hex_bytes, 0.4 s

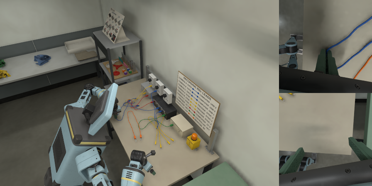R 3 1162 663, 26 94 22, 65 0 -76, 110. L -283 1290 1251, -2 100 7, 93 0 36, 2. Base. Camera 1310, -3 63 78, 100 4 0

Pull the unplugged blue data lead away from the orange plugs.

8008008008008008000007FF800804800800800DC6800800800
